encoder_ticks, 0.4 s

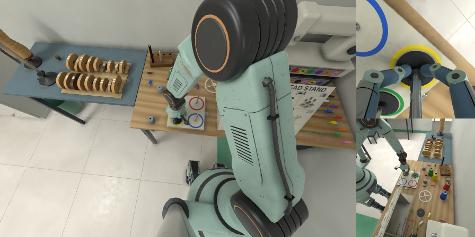R joints -37 37 119 -16 18 -49, 308 258 36, 0 0 -100, -18 98 0, 16, tips 0 -16 146, 14 9 146, -12 7 146. Torso joints 267. Base. Camera 29 216 740, 36 4 -93, 11 -99 0
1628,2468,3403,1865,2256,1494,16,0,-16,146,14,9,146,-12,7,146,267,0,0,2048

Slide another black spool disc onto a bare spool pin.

1628,2468,3403,1866,2255,1493,25,0,-20,146,17,11,146,-17,10,146,267,0,0,2048
